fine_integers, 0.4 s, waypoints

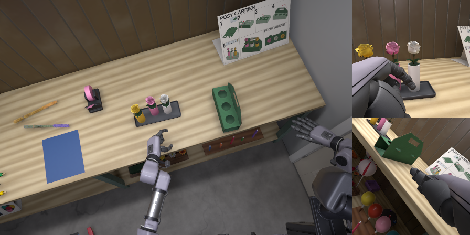R 474 -237 854, 20 17 -97, 71 65 26, 28, tips 56 104 74, 30 140 101, 5 153 102, -20 144 98, -44 120 89. L 521 425 892, 43 -52 -74, -90 -31 -31, 41, tips 15 -9 124, 24 -84 126, 5 -44 74, -11 -40 66, -27 -37 60. Base. Camera 167 311 2144, 34 5 -94, -7 -99 -8
47374,-23735,85450,12199,27509,3648,2758,5589,10408,7404,2990,14026,10085,500,15307,10183,-2008,14449,9758,-4371,11963,8858,52131,42505,89152,21894,-17546,10643,4057,1544,-851,12410,2388,-8433,12583,500,-4382,7441,-1131,-4022,6640,-2693,-3708,5958,0,0,0

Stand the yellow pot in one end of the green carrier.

47386,-23730,85453,12200,27509,3636,2757,5581,10416,7403,2987,14301,9712,500,15310,10178,-2020,14459,9745,-4446,12158,8575,54685,51111,90407,23915,-13948,10522,2867,1447,-1135,12407,2381,-8160,12579,500,-4282,7441,-1131,-4022,6540,-2693,-3808,5958,-6,6,-1
